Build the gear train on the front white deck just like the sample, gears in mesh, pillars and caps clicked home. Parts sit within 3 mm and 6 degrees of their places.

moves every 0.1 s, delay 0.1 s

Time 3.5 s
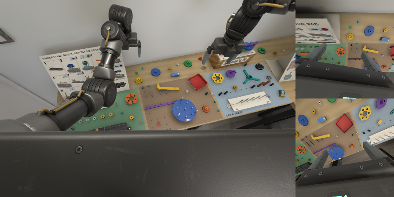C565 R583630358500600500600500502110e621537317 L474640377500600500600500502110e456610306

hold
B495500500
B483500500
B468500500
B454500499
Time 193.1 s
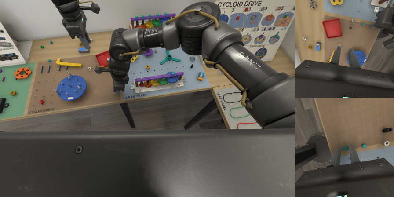C565 R461654331475597496482500598027e534562328 L434610365501600500512500401025e397521320

R500508500
R500505500
hold
hold
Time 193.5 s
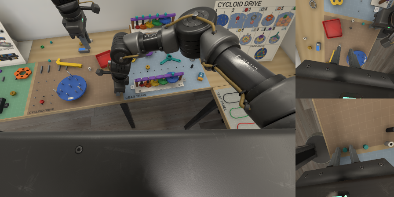C565 R461657331475597496482500598027e534564327 L434610365501600500512500401025e397521320

hold
R500500500500500500473
hold
hold
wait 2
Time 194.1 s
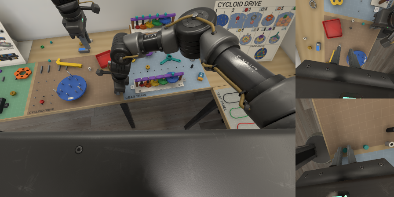C565 R460657331475597496482500598013e534564327 L434610365501600500512500401025e397521320

hold
R500498500 L499500500
R500492500 L494501499
R500483500e502485503 L486503498
R501469500 L475505495500501501500
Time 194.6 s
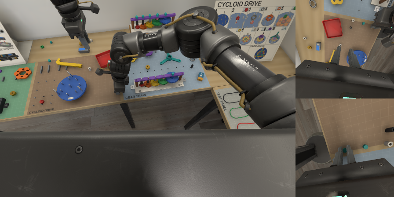C565 R460654331475597496482500598013e534562328 L432611365501600500512500401025e395521319

R501458499 L468506494
R506449499 L467507494
R513447498500499500500 L471506495
R526451496499496500500 L478505496e487500492
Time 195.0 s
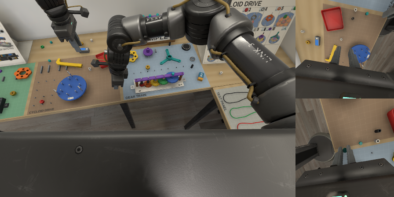C565 R462639331475597496482499598013e537553330 L422613363500600500512500401025e390522316

R536457494499492500500 L486502497
R545466493499490500500e544472508 L494501499
R550471493499490500500e548475506
R551476493499491499500e547477503 L500500500
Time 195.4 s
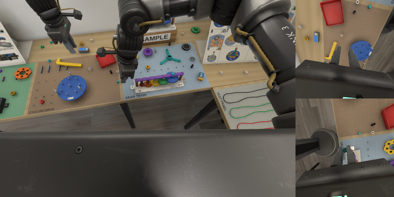C565 R477623328475597493472499596013e554540334 L416614362500600500512500401025e386522314

R549478493499491499500
R542481493499492500500
R534484494499494500500
R525489496
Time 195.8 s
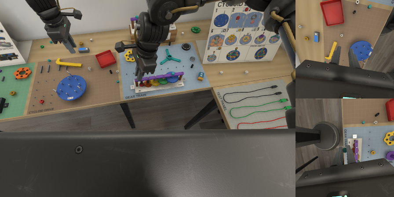C565 R492615326476596490463500593013e567534334 L416613362500600500512500401025e386522314

R516494497
R508497498
hold
hold
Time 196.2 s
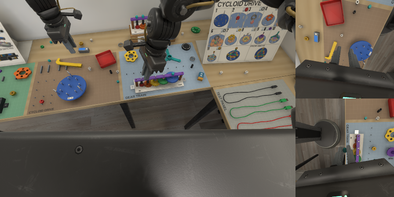C565 R498613325476597490462501592013e574532333 L416614362500600500512500401025e386522314

hold
B500500502
B500500510
B500500521
L498500499 B500500533
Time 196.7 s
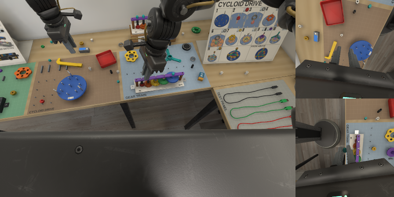C565 R498613325476597490462500592013e572532334 L416613362500600500512500401025e384522313

B500500544
R498500500 B500500555
L498500499 B500500563
B500500569
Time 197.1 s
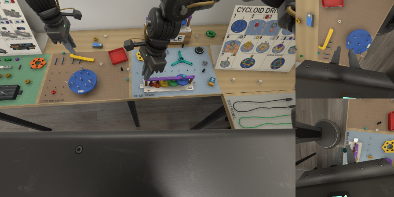C565 R498613325476597490462500592013e574532333 L416614362500600500512500401025e385522314

R499500499 B500500575
B500500579
L500499499 B500500584
B500500584
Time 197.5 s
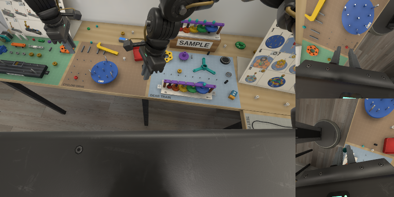C565 R497613325476597489462501592013e570532335 L416614362500600500512500401025e382522310

R500499500 B500500583
L500500499 B500500580
B500500577
B500500571
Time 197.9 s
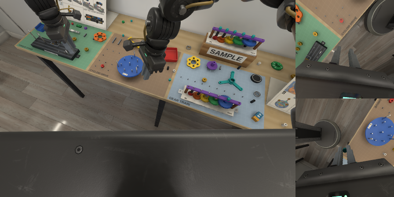C565 R497613326476597489462501592013e571532335 L416614362500600500512500401025e383522310

B500500564
L501499500 B500500556
B500500547
L502499501 B500500535
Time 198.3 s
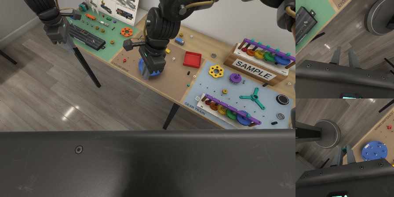C565 R497613326476597490462501592013e574532333 L416614362500600500512500401025e385522313

R502500500 B500500524
B500500513
R503500500 L503500501 B505500504
L502500500 B516500500
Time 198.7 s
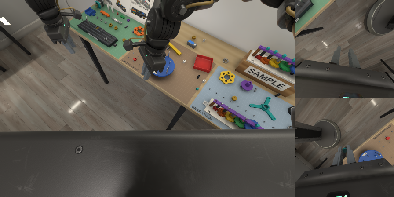C565 R498613326476597490462500592013e574532334 L416613362500600500512500401025e386522314

B532500500
B546500500
B555500500
B559500500
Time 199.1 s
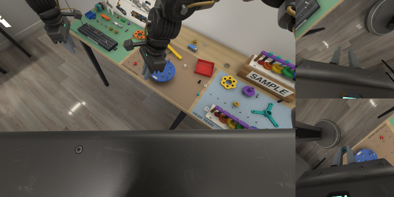C565 R498612326476597490462500592013e574532335 L416613363500600501512501401025e385522315

B556500501
B548500501
R500499497501500500500 B534500501
B518500500
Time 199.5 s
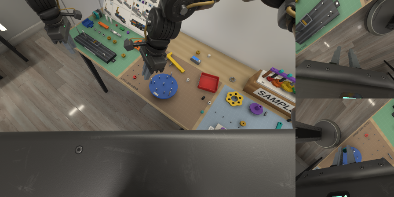C565 R498613325476597489462501592013e574532332 L416614362500600500512500401025e386522312

B505500496
B500500489
B499500479
L502499501500501500500 B500500468
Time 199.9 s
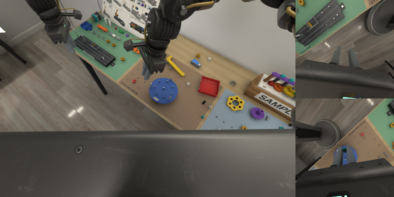C565 R498613326476597490462500592013e574532334 L416614362500600500512500401025e386522314

R502501503 L503501504 B500500457
B500500448
B499500440
B500500433
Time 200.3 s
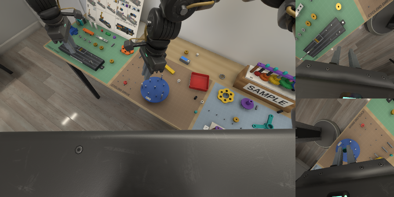C565 R498613325476597490462500592013e577532331 L417614362500600500511500401025e388522316

R502499498 L501499499 B500500427
B500500423
B500500419
L501500500 B500500416
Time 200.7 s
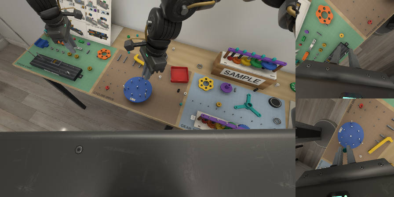C565 R498613325476597490462500592013e578532331 L417614362500600500511500401025e389522317

B500500415
B500500414
B500500417
B500500418
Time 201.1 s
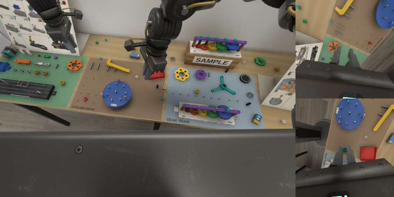C565 R498613326476597490462500592013e578532331 L417614363500600500511500401025e389522318

B500500422
B500500430
B500500435
L499499499 B500500443
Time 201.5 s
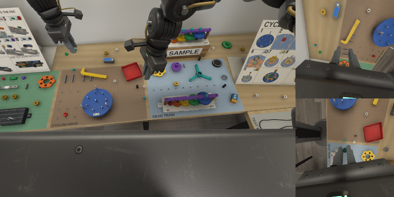C565 R498613325476597490462500592013e577532332 L417614362500600500511500401025e388522317

B500500451
R499500500 B500500461
R498500500 L499500499 B500500470
L499500499 B500500481
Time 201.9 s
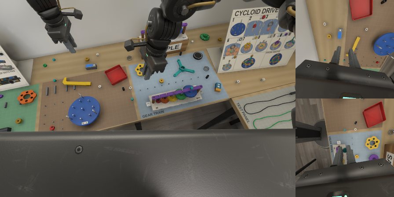C565 R498613326476597490462500592013e575532333 L417613362500600500511500401025e387522315

L498500499
L497500499
L498500499
hold
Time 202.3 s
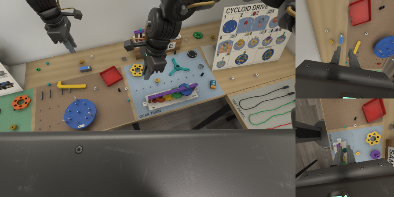C565 R498613326476597490462500592013e574532333 L416613362500600500511500401025e386522314

R500499500
hold
hold
hold
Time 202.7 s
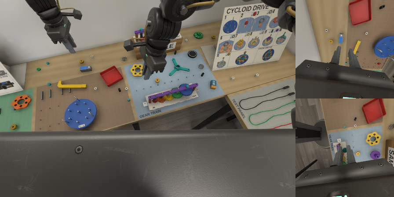C565 R498612326476597490462500592013e574531333 L416613362500600500511500401025e385522314

R506504499 L492503496500501500500
R514509498500502500500 L483506493500505500500
R526516496500505500500 L469511487500515500500
R534521495500508500500 L459515483500527500500
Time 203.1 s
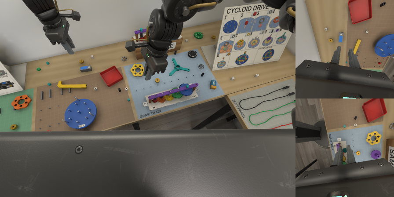C565 R500614325476597490462500593013e576533333 L414615361500600500509500400025e384523312

R542526494500510500500 L449518479500537500500e464512474
R544527494500512500500 L446519477500542500500e463514471
R542527495500512500500 L445520477500544500500e463519469
R536525496500510499500 L446520477500545500500e467520470
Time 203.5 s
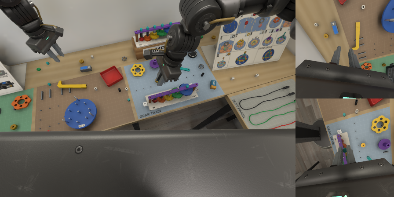C565 R514623324475597493474500596013e590540332 L396621354500600500467500406025e371526304

R526524497500507499500 L446523478500546500500e470521470
R517522498500505499500 L448527479500547500500e473523471
R508518499 L456536482500543500500e481529480
R504512500 L466543486500537500500e486530486
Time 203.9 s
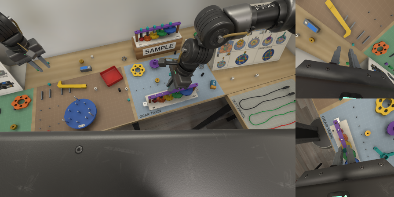C565 R525633322475597496485500599013e601548329 L374631345500600500416500446025e358537291

R501508500 L480545491500523500500e494529495
L491540496
R500502500 L498528500
L500517500
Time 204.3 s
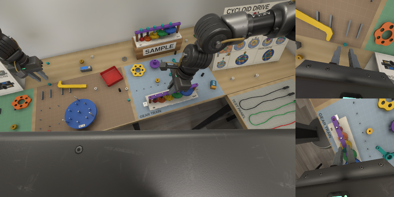C565 R526636322475597496485500599013e601550328 L367645341501600499405500470025e357545290

L500509500
hold
L500502500
hold
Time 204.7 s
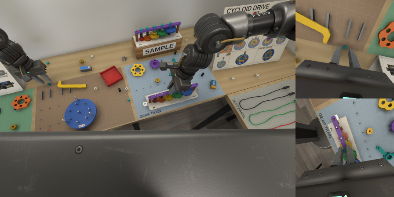C565 R526636322475597496485500599013e601550328 L367650342500600500405500470025e358548291

hold
hold
R501501500
R501502501
R501504501
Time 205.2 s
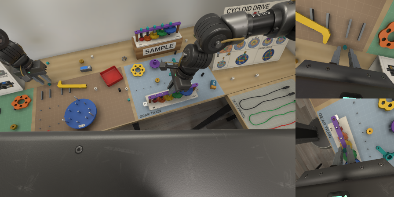C565 R526636322475597496485500599013e601550328 L367650341500600500405500470025e358548291

R501504501
R500504500
R500504500
R500505499
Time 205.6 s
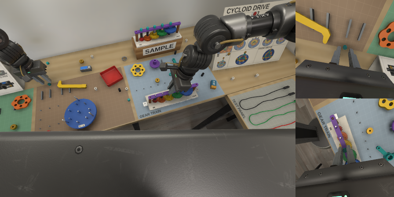C565 R526637323475597496485500599013e601551328 L367650341500600500405500470025e358548291

R501505500
R501505500
R501505500
R501505500
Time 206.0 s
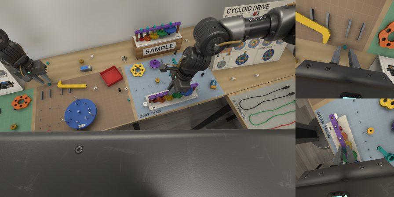C565 R526639323475597496485500599013e601552328 L367650341500600500405500470025e358548291

R501506500 L501501500500501500500
L500507500
L500513500500501501500
R501503500 L499514501
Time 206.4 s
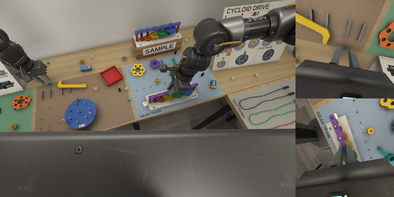C565 R526639323475597496485500599013e602553328 L367651342500600500404500471025e358548291

R501501500 L500512501
R501498500500500500500 L500507501
R501496500 L501504500
R501495500
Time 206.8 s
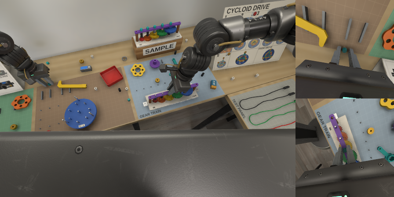C565 R526639323475597496485500599013e602553328 L367656341500600500404499471025e359551292

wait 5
L501500499
hold
hold
hold
R501495500500500500512 L500499499500500500475
hold
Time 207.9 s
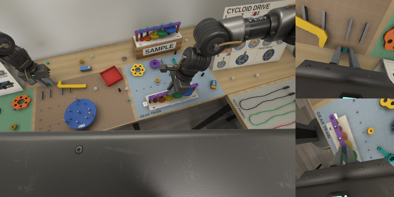C565 R526639322475597496485500599013e602553328 L367656341500600500404499471025e359551292

hold
hold
hold
hold
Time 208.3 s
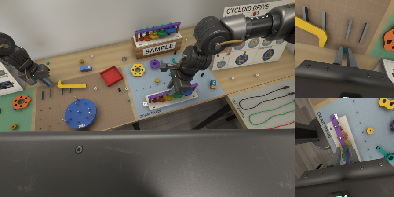C565 R526638323475597496485500599025e602552328 L367656341500600500404500471013e359551292

R500497500 L500495500
R501489501 L500486500
R508483506500498498500 L502470500
R519481515501494495500e506475497 L503453499
